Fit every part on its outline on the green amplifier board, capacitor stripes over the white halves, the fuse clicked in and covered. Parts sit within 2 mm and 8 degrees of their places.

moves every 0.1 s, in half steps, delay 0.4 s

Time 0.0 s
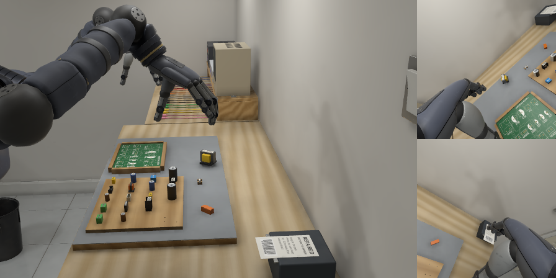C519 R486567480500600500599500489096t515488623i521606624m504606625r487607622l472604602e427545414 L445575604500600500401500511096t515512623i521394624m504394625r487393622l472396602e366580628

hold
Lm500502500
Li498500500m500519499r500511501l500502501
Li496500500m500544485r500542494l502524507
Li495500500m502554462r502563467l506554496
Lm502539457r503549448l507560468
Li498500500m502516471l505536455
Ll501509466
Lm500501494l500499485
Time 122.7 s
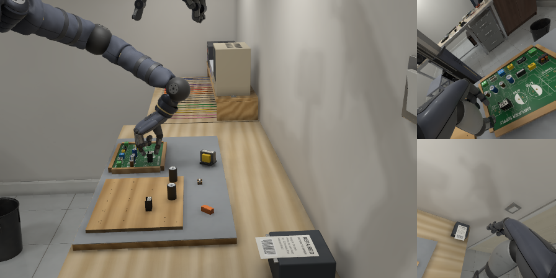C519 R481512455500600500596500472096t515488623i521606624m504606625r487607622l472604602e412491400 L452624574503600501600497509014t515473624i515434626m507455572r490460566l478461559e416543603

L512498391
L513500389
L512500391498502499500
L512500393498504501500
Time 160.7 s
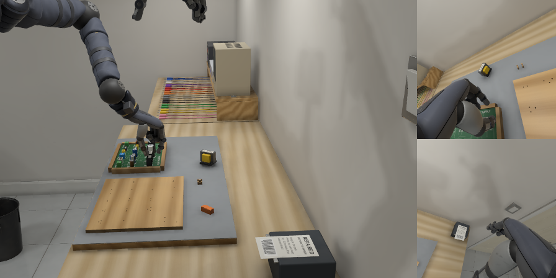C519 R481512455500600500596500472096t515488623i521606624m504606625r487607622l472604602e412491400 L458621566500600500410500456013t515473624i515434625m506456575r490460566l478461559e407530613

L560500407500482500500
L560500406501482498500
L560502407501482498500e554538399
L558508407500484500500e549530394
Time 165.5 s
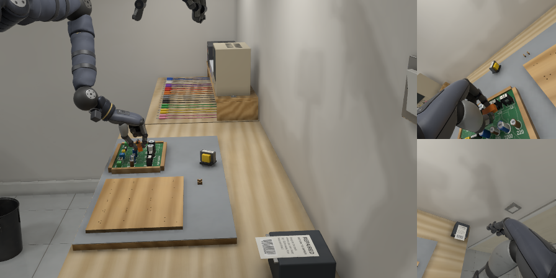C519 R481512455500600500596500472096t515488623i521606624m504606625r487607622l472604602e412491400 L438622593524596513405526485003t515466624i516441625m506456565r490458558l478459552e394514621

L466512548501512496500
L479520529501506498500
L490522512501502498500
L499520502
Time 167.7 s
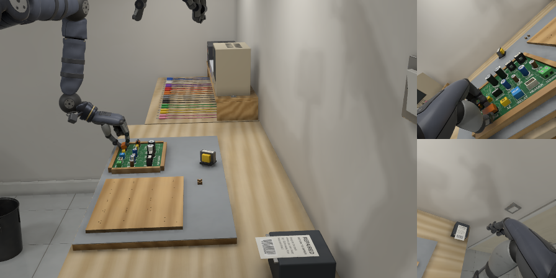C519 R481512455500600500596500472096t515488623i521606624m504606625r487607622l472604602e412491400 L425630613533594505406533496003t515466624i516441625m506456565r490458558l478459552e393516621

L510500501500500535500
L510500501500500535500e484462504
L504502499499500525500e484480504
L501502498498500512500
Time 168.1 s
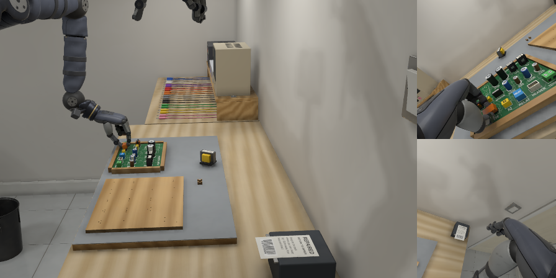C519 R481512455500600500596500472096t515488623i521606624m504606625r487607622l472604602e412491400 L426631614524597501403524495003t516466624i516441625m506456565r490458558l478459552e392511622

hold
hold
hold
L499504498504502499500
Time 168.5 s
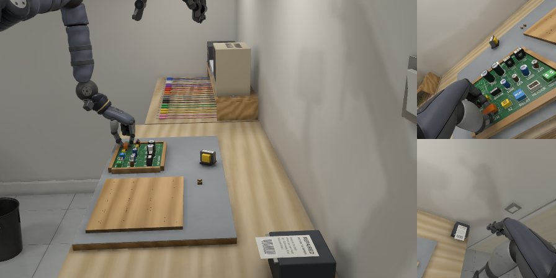C519 R481512455500600500596500472096t515488623i521606624m504606625r487607622l472604602e412491400 L426631613503600500400503494003t515466624i516441625m506456565r490458558l478459552e389506622

L499508498507502498500t501495499i501505499
L499510498507502498500t500498500i500502500
L498508499504502499500t500501500i500499500
Lt500502500i500498500
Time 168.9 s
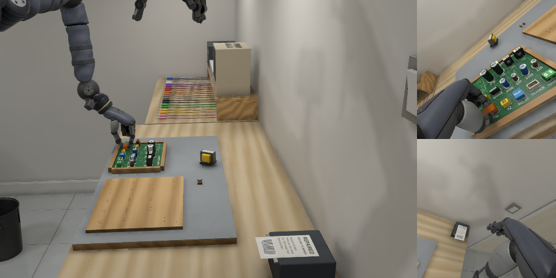C519 R481512455500600500596500472096t515488623i521606624m504606625r487607622l472604602e412491400 L426631614502600501400502495003t515466624i516441625m506456565r490458558l478459552e390507622

Lt500504500i500497500
hold
hold
L500500500t500503500
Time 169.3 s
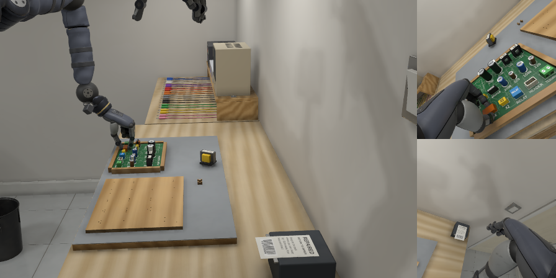C519 R481512455500600500596500472096t515488623i521606624m504606625r487607622l472604602e412491400 L426633613503600505400504496004t515467624i516439626m506456565r490458558l478459552e390508622

L500498500
L500492500t500503500
L498482499
L500468500t500501500i499499499m500500502r500500502l500501501
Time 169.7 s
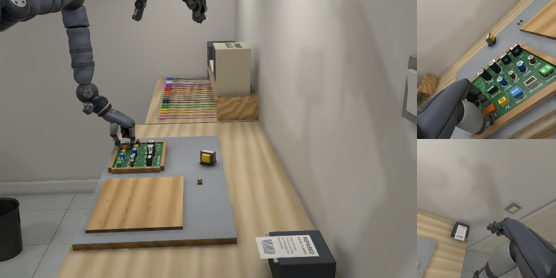C519 R481512455500600500596500472096t515488623i521606624m504606625r487607622l472604602e412491400 L426633613503600505400503496007t515468624i516437626m506456565r490458558l478459552e390508622

L500456500t500499501m500502504r500500503l501502503
L500442500m500502504r500500504l501502503
L501430498t500504500i500494500m500502504r500500504l500501505
L500418500t500513500i500486501m500500502
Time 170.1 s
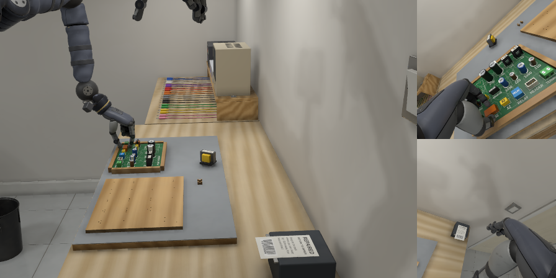C519 R481512455500600500596500472096t515488623i521606624m504606625r487607622l472604602e412491400 L426629613503600505400503496010t515471624i516437625m506456565r490459558l478459553e389505622

L500410500m500500502r500500502
L501404498500502500500m500500502r500500502l501500502
L505400497500506500500m500499503
L524404491498518499500r500501501e410448479
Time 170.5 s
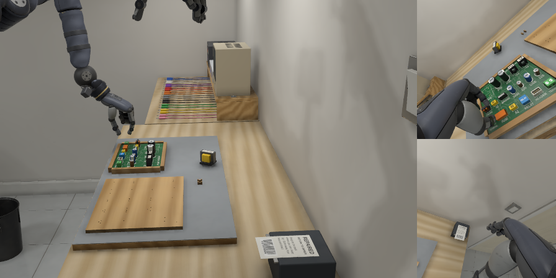C519 R481512455500600500596500472096t515488623i521606624m504606625r487607622l472604602e412491400 L426614613503600505400503496017t515476624i515430625m506458571r490459563l478461558e382491621

L541412483498532499500m500499502r500501501e379498492
L547432483499540502500e381550507
L547450483499542502500e416578516
L550460482498542501500e459580519
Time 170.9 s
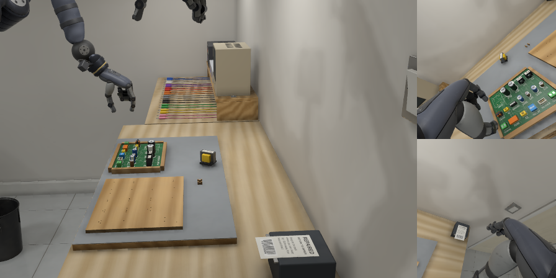C519 R481512454500600500596500472096t515488623i521606624m504606625r487607622l472604602e412491400 L430591612504600504400504506029t515484624i515423626m506457574r490459565l479461560e368475616

L562462475498550501500e499578523
L575464468499562502500
L581470466499568502500
L583480467499570504500
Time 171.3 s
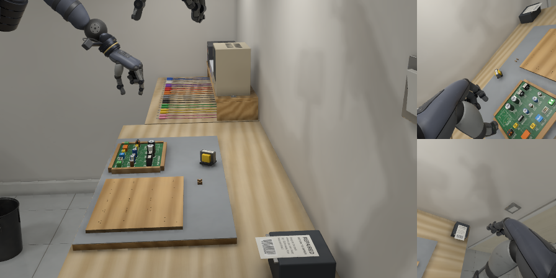C519 R481512455500600500596500472096t515488623i521606624m504606625r487607622l472604602e412490400 L439581609504600503405503533029t515484624i515423626m506457574r490460566l479461560e350488618

L581488466499570502500
L581496466499570502500
L581500466499568502500
L581500466501568502500
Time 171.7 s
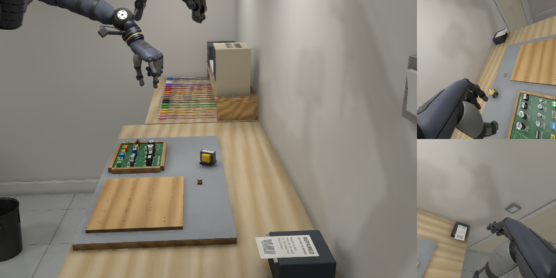C519 R481512455500600500596500472096t515488623i521606624m504606625r487607622l472604602e412491400 L458574601503600500437502577029t515484625i515423626m506457574r490460566l479461560e365502624

L581500466503568503500
L581500466502570501500
L579500468502568501500
L575500468504564501500e636512404
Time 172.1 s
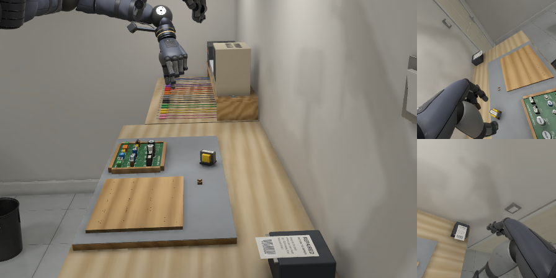C519 R481512455500600500596500472096t515488623i521606624m504606625r487607622l472604602e412490400 L473574595502600499477502597029t515484625i515423626m506457574r490460566l479461560e394511621

L563500473504552501500
L548498481502540501500
L526500489502524501500
L511498497502512501500
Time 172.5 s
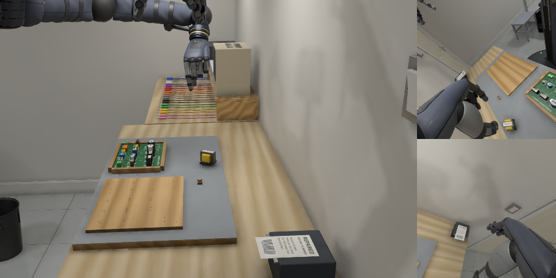C519 R481512455500600500596500472096t515488623i521606624m504606625r487607622l472604602e412490400 L490574588500600499527501596029t515484625i515423626m506457574r490460566l479461560e424517605

L501500502
hold
hold
hold
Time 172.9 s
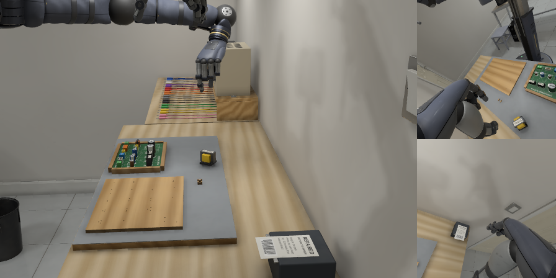C519 R481512454500600500596500472096t515488623i521606624m504606625r487607622l472604602e412490400 L498574585500600499546501589029t515484625i515423626m506457574r490460566l479461560e437517590

hold
R500504500 L500502500
R498512499e500514500 L500512500e499512502
R498524499e500526500 L500524500e499524504
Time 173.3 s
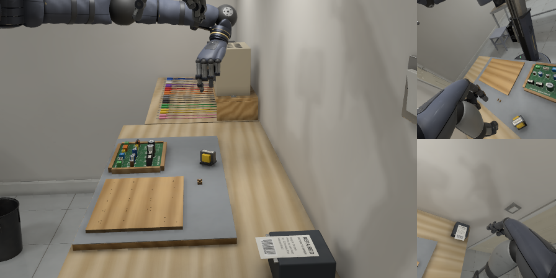C519 R481512455500600500596500472096t515488623i521606624m504606625r487607622l472604602e412490400 L497574585500600500547500589029t515484625i515423626m506457574r490460566l479461560e438517590

R500534500e500536500 L499534502e499536504
R502542501e500542500 L502542501e499542502
R500554500e501550498 L500554500e500550500
R500558500e501552496 L500558500e501552498
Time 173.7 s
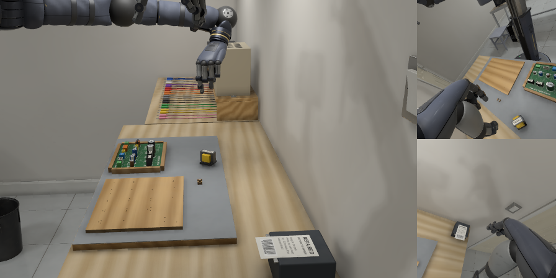C519 R481515455500600500596500472096t515488623i521606624m504606625r487607622l472604602e412494399 L497577585500600500546500589029t515484625i515423626m506457574r490460566l479461560e438520590

R500550500e501548498 L500550500e500546500
R500542500e500544500 L500542500e499544502
R498544499e500544500 L500542500e499544502
R498544499e500546500 L500546500e499546502
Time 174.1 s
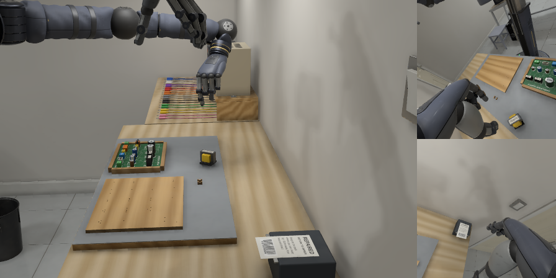C519 R481526455500600500596500472096t515488623i521606624m504606625r487607622l472604602e412504399 L497588585500600500546500589029t515484625i515423626m506457574r490460566l479461560e438530590

R500544500e500546500 L501544498e499544502
R500546500e500546500 L501546498e499546502
R500544500e500544500 L500544500e499546502
R498544499e500546500 L500544500e499546502
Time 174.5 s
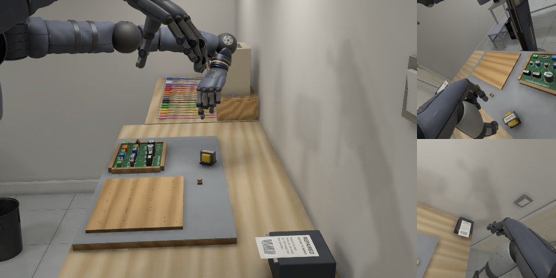C519 R481536455500600500596500472096t515488623i521606624m504606625r487607622l472604602e412514399 L497598585500600500546500589029t515484625i515423626m506457574r490460566l479461560e438540589

R498546499e500546500 L500546500e499546502
R500546500e500546500 L500546500e499546502
R500546500e500546500 L500546500e499546502
R500542500e500544500 L500542500e499544502
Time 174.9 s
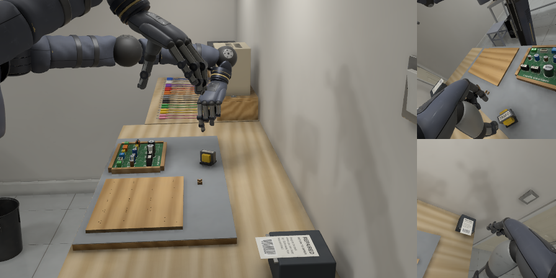C519 R481546455500600500596500472096t515488623i521606624m504606625r487607622l472604602e412524399 L498608585500600500546500589029t515484625i515423626m506457574r490460566l479461560e438550590

R500536500e499542502 L500536500e499542504
R498526499e499534502 L500526500e497534503
R498514499 L500514500
hold
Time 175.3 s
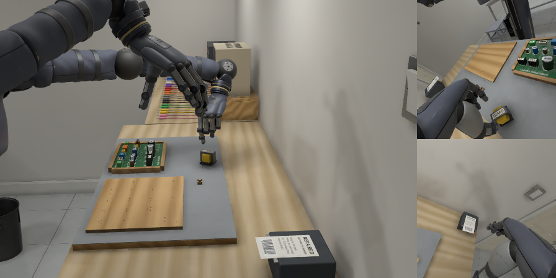C519 R481556455500600500596500472096t515488623i521606624m504606625r487607622l472604602e412534399 L498618585500600500546500589029t515484625i515423626m506457574r490460566l479461560e438560589

hold
hold
hold
L498512499
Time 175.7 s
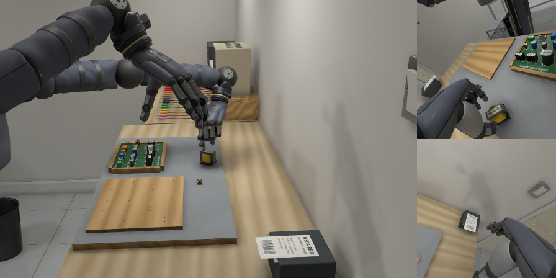C519 R481559455500600500596500472096t515488623i521606624m504606625r487607622l472604602e412538400 L498621585500600500546500589029t515484625i515423626m506457574r490460566l479461560e438564589

L498524499501502498500
L498536501
L499542502t500495500i500506500
L500534500
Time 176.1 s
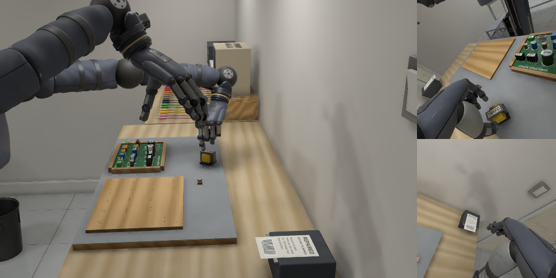C519 R481560455500600500596500472096t515488623i521606624m504606625r487607622l472604602e412538400 L498622585500600500546500589029t515484625i515423626m506457574r490460566l479461560e438565590

L501520498t500495500i500507500
L500510500t500495500i500507500
Lt500496500i500502500
Lt500497499i500506498
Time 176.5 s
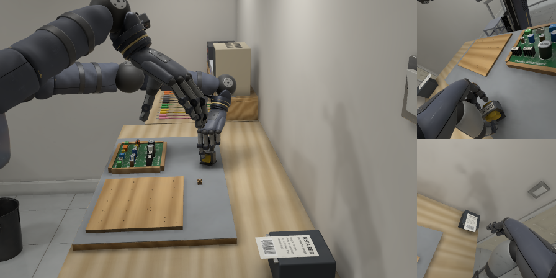C519 R481560455500600500596500472096t515488623i521606624m504606625r487607622l472604602e412538400 L497630585500600500547500588023t515480625i515427626m506457574r490460566l479461560e438568588

L500500500t501487497i502516496m500500497r500500498l500499498
Lt502478494i504525492r500500497l501500497
L500496500t502474492i504526491m500500497r500500497l501500497
L498486499500498500500i503526491m500500497r500500497l501500497
L495472503500494500500t502474492m500500497r500500497
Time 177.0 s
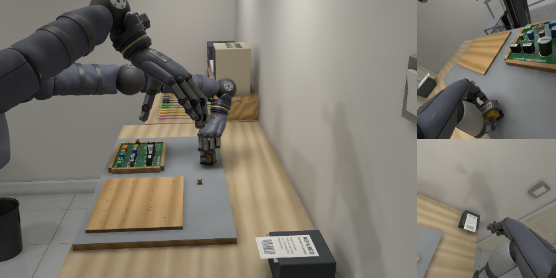C519 R481560455500600500596500472096t515488623i521606624m504606625r487607622l472604602e412538400 L497631585501600500547500588019t515478624i515431626m507457574r490460565l479461559e439569588

L484442512500482500500m500500497r500500497l500500498
L471420520500466500500m500500497r500499497l500500498
L457428531500448500500
L447454536498436499500m500500497r500499497l500499498
